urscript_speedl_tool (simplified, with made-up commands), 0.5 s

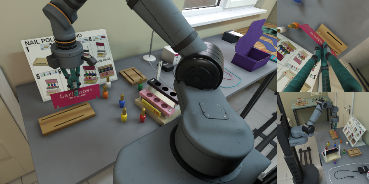R -220 454 528, -2 100 1, 45 1 -89, 8. Base. Camera 582, 5 64 77, 100 -8 0

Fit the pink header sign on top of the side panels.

speedl(in_tool([0.200, 0.040, -0.090, 0.00, 0.01, 0.68]), a=5)
rq_move(254)
set_base([0.000, 0.000, 0.000])
